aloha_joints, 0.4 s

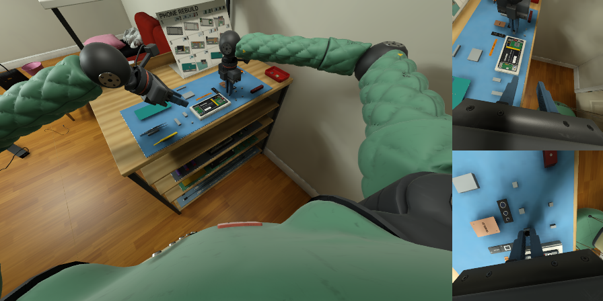R joints 84 45 -89 103 -95 88 -57, 785 -195 32, 0 0 -100, -91 -42 0, 11. L joints 69 49 -64 137 74 -67 20, 580 30 175, 28 -61 -74, -91 -41 0, 38. Torso joints 578. Base. Camera 131 -17 505, 54 -13 -83, -24 -97 0
[1.213, 0.857, -1.112, 2.394, 1.293, -1.166, 0.348, 0.35, 1.466, 0.781, -1.545, 1.791, -1.664, 1.537, -0.995, 0.10, 0.578, 0.000, 0.000, 0.000]

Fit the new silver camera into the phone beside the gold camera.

[1.213, 0.857, -1.112, 2.395, 1.293, -1.166, 0.349, 0.35, 1.486, 0.776, -1.532, 1.799, -1.646, 1.561, -0.983, 0.08, 0.578, 0.000, 0.000, 0.000]
